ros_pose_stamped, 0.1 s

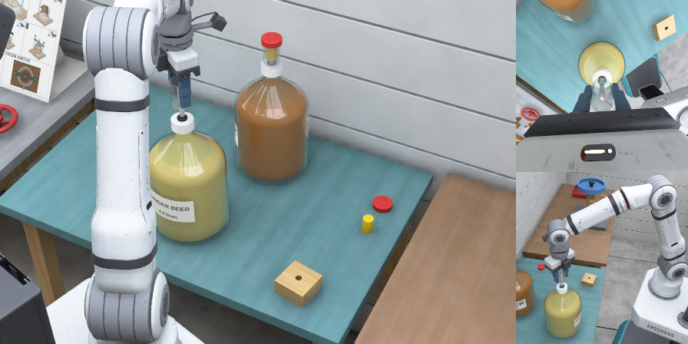R 465 311 343, 0 -1 -100, -34 -94 1, 37. Camera -419 -737 1353, 54 51 -67, 68 -73 -1
pose: {position: {x: 0.4651, y: 0.3108, z: 0.3426}, orientation: {x: 0.985, y: -0.173, z: 0.000, w: 0.004}}
gripper: {position: 0.0369}

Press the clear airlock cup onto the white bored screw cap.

pose: {position: {x: 0.4643, y: 0.3113, z: 0.3348}, orientation: {x: 0.985, y: -0.173, z: 0.000, w: 0.004}}
gripper: {position: 0.0275}
